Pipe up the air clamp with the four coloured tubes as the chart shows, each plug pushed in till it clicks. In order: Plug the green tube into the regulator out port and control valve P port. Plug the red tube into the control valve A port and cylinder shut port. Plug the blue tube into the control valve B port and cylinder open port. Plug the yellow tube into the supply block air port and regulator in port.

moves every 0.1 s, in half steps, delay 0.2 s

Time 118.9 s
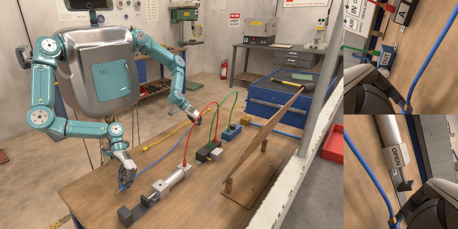C526 R444651404476588459579493439004t515533624i516560624m507545562e367588428 L533651530527589537419499559004t515467625i516441626m507455563e503572592

R480490500531508477500 L504490484467508523500t500487496i502512496e507462527
R480490500533506477500t500510497i501491497 L502490482468508521500
R480492502533506477500 L500490480467506523500t500486496i502513496
R477492508531504477500 L494492481469504525500t501487496i502512496
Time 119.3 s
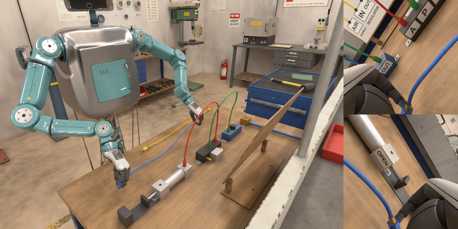C526 R441649405490598481574495433004t515533624i516560625m507545562e357585425 L533649527513598515423500564004t514467625i516441626m507455563e504564599

R473494511529502475500 L490494483469502525500
R472494515529502475500 L486494482469498525500t501487496
R472496515529504475500 L482496482471494525500
R478494514525510475500 L482494480473488523500
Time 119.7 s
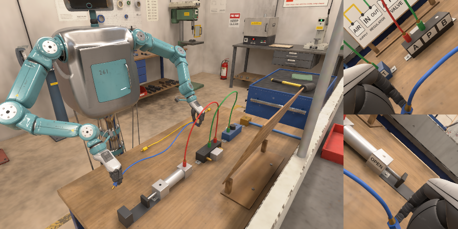C526 R437647407507600503571497430004t514533624i516560625m507545562e345580423 L532647522496600492425502566004t514467625i516441626m507455563e504560603

R483494510523516476500 L482494478474482521500
R489492509523520476500 L483492476474478519500
R497488508521522476500 L485490472474476517500
R505486507517522478500e484510520 L486486466474476513500
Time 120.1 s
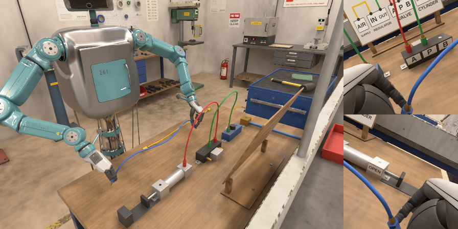C526 R433646411526594520566498425004t514533624i516560625m507545562e335577425 L527645517481594471419501559004t514467625i516441626m507455563e503561604

R515486506517524478500 L484486460474474513500
R526484503515526477500 L483484452475472511500
R534484504512526479500 L484484446475470509500
R544484505510526479500 L485482438477470508500e454568477
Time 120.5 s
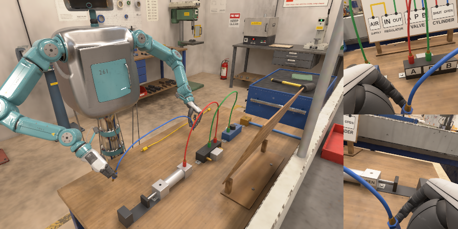C526 R435642412545585527553499415004t514533624i516560625m507545562e331579429 L524642509477584451410501544004t514467625i516441626m507455563e497568606

R550484503510528481500 L487482432479468506500e454572463
R557482496506530487500 L492480427484466502500
R561480491501534492500 L498482425490464501500
R564478489500536496500 L505480422496462500500
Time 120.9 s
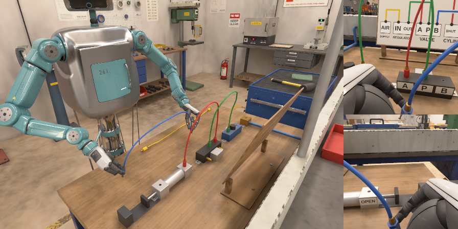C526 R444638413562575523535500406004t514533624i516560625m507545562e335589438 L521638496485573433403501522004t514467625i516441626m507455563e488582601

R566482487500536498500t501511497i502490497 L509482422498460500500
R568484485498534500500t501513496i502488496e594530541 L511486423498460500500t501486496i502513496e462548389
R566488485498534500500t501511497i502490497 L512488425498462500500t501484494i503516494
R562492487500534500500t501513496i502488496e595510531 L512492431500462500500t501481493i503518493
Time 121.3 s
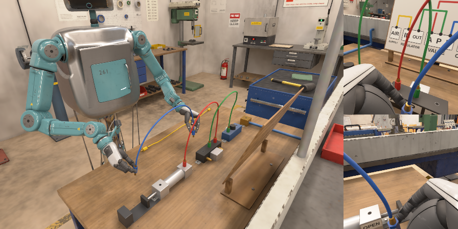C526 R458634410569572507510500401004t514533624i516560625m507545562e351600450 L522634480504569428400501495004t514467625i516441626m507455563e478597584

R558496488500536500500t501515495i502486495e591500514 L513496437500460500500t501479493i503520492e480508391
R554498488500536500500t502517494i503483494e584490501 L514498445498460500500t502477492i503522491e493494399
R548500487500534500500t501515495i502485495e581484499 L515498451498462498500t502479493i503520492e493488403
R538500488500534500500t501509498i501492498e575480498 L514500461498462500500t502486496i502513496e486484408
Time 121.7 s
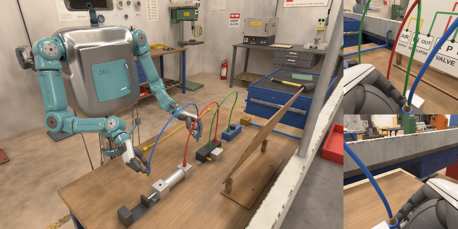C526 R471632406569572490485500401003t513534624i516560625m507545562e371602455 L525632465524569432406500467003t513467624i516441626m507455563e471602560

R529498489500534500500e567478497 L513500471500462500500t501488496i501512496
R519498492498528500500i501491497e554482502 L508500481500468500500t502488496
R513500495498520500500 L505500489500476500500t502485496i502515495e499480454
R504500498500512500500 L502500496t502487496i502512496
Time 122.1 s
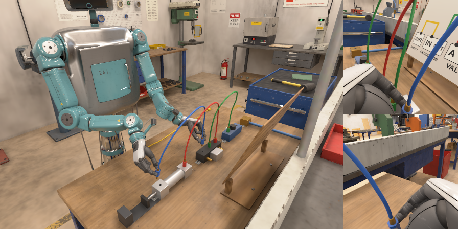C526 R479632402564572473461500408004t513534624i516560625m507545562e387599454 L529632457543568440419500442004t513467624i516441626m507455563e469598540

L500498500500496500500
hold
L500500500
hold
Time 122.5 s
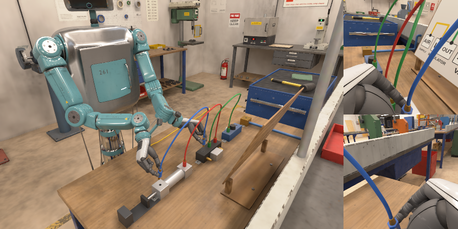C526 R481632402561572466452500412004t513533624i516560625m507545562e392597456 L530632456549568445426500433004t514467625i516441626m507455563e469596534

hold
hold
hold
hold
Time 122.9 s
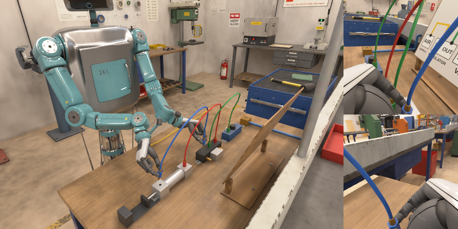C526 R481632402561572466452500412004t513533624i516560625m507545562e392597456 L530632456549568445426500433004t514467625i516441626m507455563e469596534

hold
hold
R504510500 L498508500
R506522503t502509497i501492497 L498518502t501488496e508498501
R506526503 L498524502e512496501
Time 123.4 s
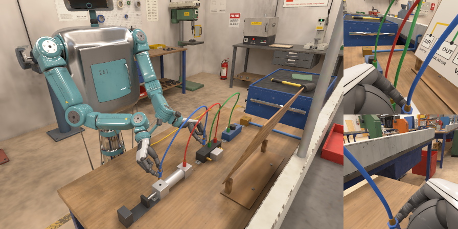C526 R480632402561572466452500412004t513533624i516560625m507545562e392597456 L530632456549568445426500433004t514467625i516441626m507455563e469596534

R504526500i501493498 L502524502t501489497i501511497e510496499
R502524500t501508498 L500522500e504498496
R498520500 L500518500
R498514500 L500514500i502511496
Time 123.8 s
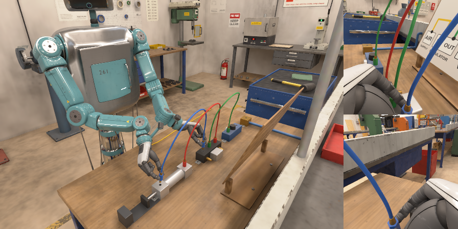C526 R482637402561572466452500412004t514534624i516560625m507545562e394596456 L530637456549568446426500433004t514467624i516441626m507455563e470595534

R500512500502500500500 L500512500
R500506500507500509500e509490489 L500506498507500507500
R500500500512500519500e519482478 L502500498515500514500e514486485
R498500498517502526500 L504498498518500520500
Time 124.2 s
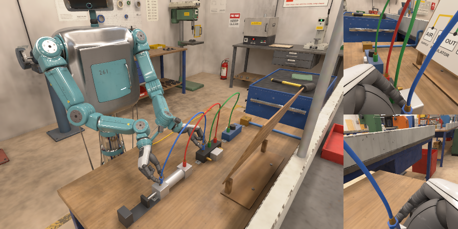C526 R481641402561572467452500412004t514534624i516560625m507545562e394596456 L530640456549568445426500433004t514467625i516441626m507455563e470595533

R498500498521502530500e537472478 L504498498522500523500e523478476
R500500498521502532500e541464474 L502500498522500523500e525470471
R500500498519500528500 L502500498522500523500
R500502500514500518500e526472483 L500502498514500516500e518476480
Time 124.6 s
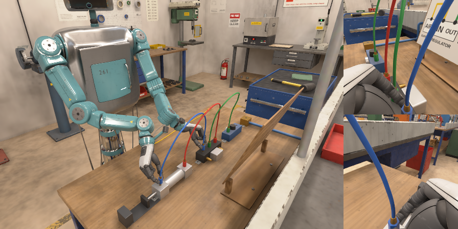C526 R481641402548584475451502413004t514534624i516560625m507545562e400592452 L530640456540580455426499433004t514467625i516441626m507455563e473591530

R498504500t500507498 L498506500
R498506500t500509497i502491497 Lt501486496i502511497
Rt500511496i502489496 Lt501484495i502513496
Rt500513496i502487496 Lt501482494i502515495
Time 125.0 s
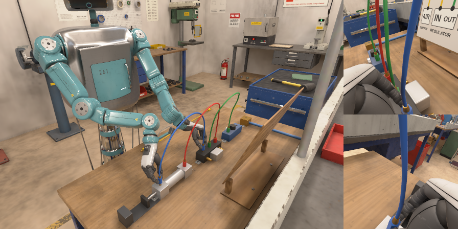C526 R480641402536592483450503413004t514534624i516560625m507545562e405586448 L530640456531588463426498433004t514467625i516441626m507455563e477586525

Rt501515495i502486495 Lt501481493i502518493
Rt501516494i502484494 Lt502480492i503520492
Rt501517494i503483494 Lt502479492
hold
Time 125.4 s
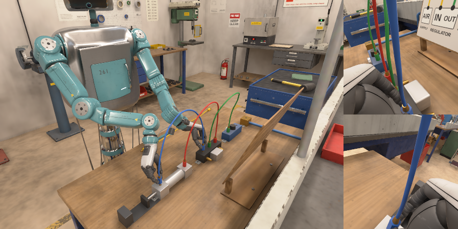C526 R480641402536592483450504413003t514534624i516560625m507545562e405586448 L530640456531588463426498433003t514466624i516441626m507455563e477586525

hold
hold
hold
hold
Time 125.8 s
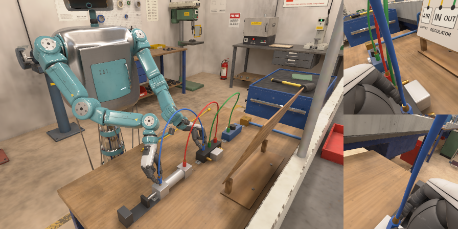C526 R480641402536592483450504413002t514535624i517560625m507545562e405586448 L530641456531588463426498433003t514466624i517441626m507455563e477586525

hold
hold
hold
hold
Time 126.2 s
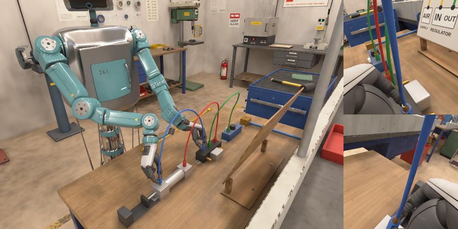C526 R480641402536592483450504413002t514535624i517560625m507545562e405586448 L530641456531588463426498433003t514466624i517441626m507455563e477586525

hold
R500506500e501498494 L500506500
R500508502t504527488i504473487m500500501e501496492 L500508500t504469486i505530485m500500501
R500512502t506537481i506464479e503496494 L498512500t506460478i507539476
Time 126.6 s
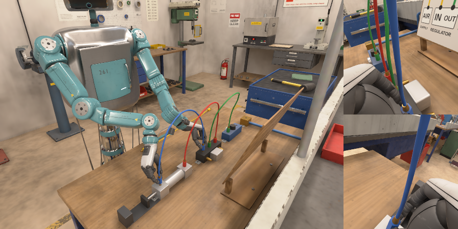C526 R480641402536592483450504413002t514535624i517560625m507545562e405586448 L530641456531588463426498433003t514466624i517441626m507455563e477586525

R500520504t506537480i507464478e504498498 L498518500t506459477i507540475e504496496
R502526504t506538480i508463478e506498501 L496526498i508540475m500500499e505496494
R504524502500500500500t506528485i506474485m500501499e508496501 L494526497i508540475e501496492
R502520504t508528485i506474484e508496501 L492530499e497498492
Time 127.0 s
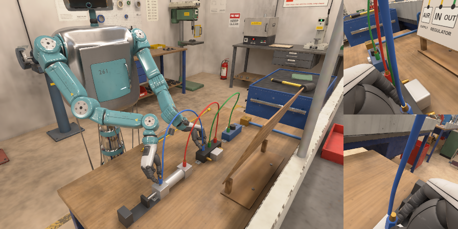C526 R480643403535592483450503413000t514543621i517551622m507545563e405585447 L530642456532587463426499433002t514465624i516442626m507455564e477586525

R502522504t504496504i499506504m500499511e506496501 L492536501e495496491
R506522503t504498504i499505504e506498503 L494536499e495498493
R502504496500500500500i499508502e500502502 L502498496502500502500e500502502
Rt503503500i501494498
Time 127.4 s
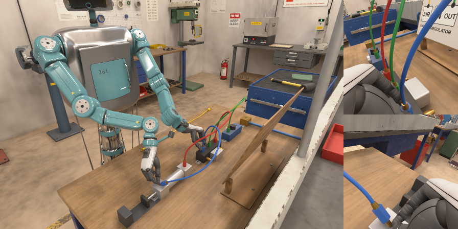C526 R480646404535592482450503413000t512545621i517552623m507545564e406584447 L530644456533587463426499433001t515464623i517440626m507455563e478585524

Rt504521490i504476489m500500498 L502500498500500500500
Ri504476490m500500497
Rt503521490i504477490m500500497
Rt502515493i503484493m500500497
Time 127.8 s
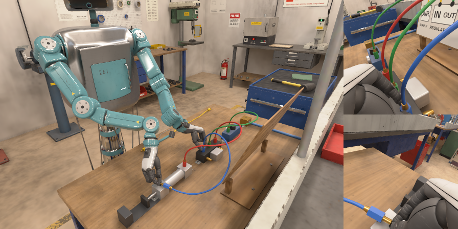C526 R480645403536592483450503413000t515545624i517554625m507544574e406585447 L530643455532587464426499433001t514464623i516440626m507455562e478585524

Rt501506497i501492497m500500497 Lt506465482i507538479
Rt500498500i498500500m500500497 Lt506472487i506532484m500499499
Rt499497500i494501500m500500497 Lt505478492i504525490m500499498
Ri498500500m500500497 Lt504481493i503522491m500500499
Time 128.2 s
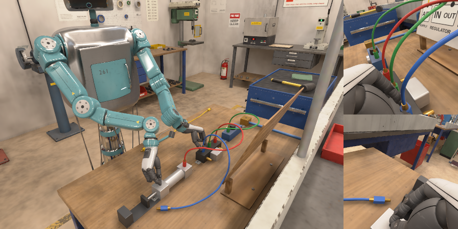C526 R480646403536592483450503413000t515546623i523552625m507544569e406584447 L530643456533587463426499433001t514464623i516440626m507455562e478585524

Rt502516492i503483492m500500499 Lt504478492i504524490
Rt504528485i505472484 Lt505473489i506528488m500501501
Rt504528485m500501500 Lt505469486i506531485
Rt505522488i498481488m500501499 Lt503477491i503525490
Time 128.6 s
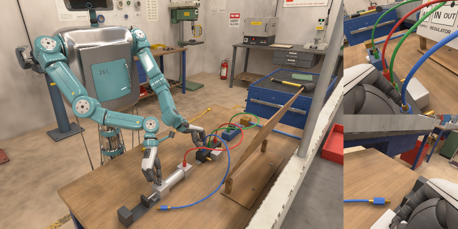C526 R480646403536592482450503413000t515543623i520553625m507544566e406584447 L530643456533587463426499433002t514465624i515440626m507455561e478585524

Rt504485507i497514507m500499508 Lt504478491i504524490
Rt505488507i497512507 Lt505474489i505528487
Ri498509505 Lt503480492i501522491
R500502500502500502500t507499501i500497498m500500502 L502500496t503474489i501527487
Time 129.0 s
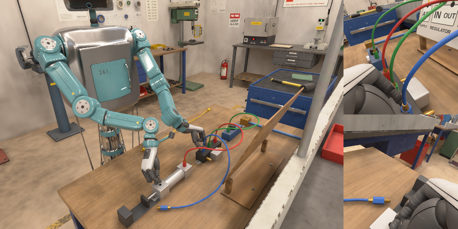C526 R480646403535592482450503413000t509554618i519542620m507545567e406584447 L530643456532587463426499433002t515465624i518441626m507455562e478585524

R498494500502498504500t507495502i500501500m500500497 Lt504478491i505523490
R498484500501498506500t506492503i500505502m500500498 Lt505473489i505527488
R496476498501496508500t506487503i500511503 Lt505469486i506531485
R495474493501494510500t505479504i499519504m500500502 L498500500t504475490i505525489
